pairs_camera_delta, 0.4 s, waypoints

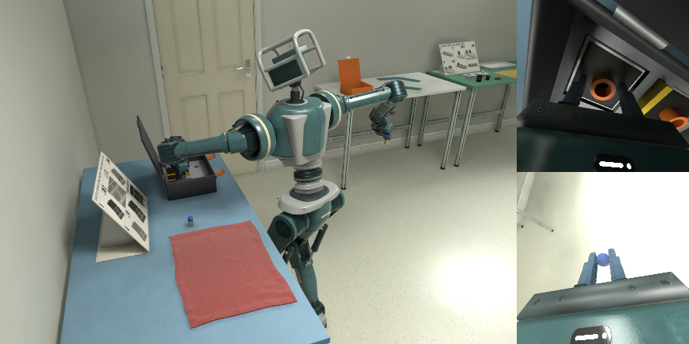R 708 -192 2182, 50 49 72, 64 35 -68, 21. L -368 53 1900, 3 89 45, -56 -36 75, 56. Base. Camera 945, -3 -89 -46

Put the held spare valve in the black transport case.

R: position x=+0 y=+0 z=+0 grip=-19 | L: position x=-1 y=-31 z=-16 rotation rx=-0.1 ry=-0.6 rz=-0.3 | base forward=+0 left=+0 turn_left=+0.0
